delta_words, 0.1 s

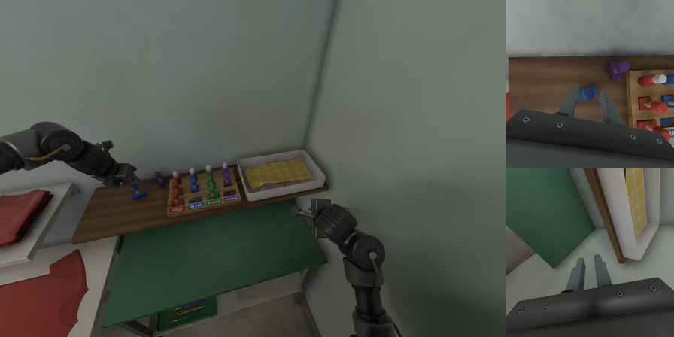R 206 561 399, 4 74 67, 4 -67 74, 18. L -448 509 505, 0 89 45, 100 0 0, 38. Base. Head 0 41. Camera 1645, 0 66 75, 100 0 0

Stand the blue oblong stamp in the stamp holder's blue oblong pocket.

R right 0 L down 12 B500500500
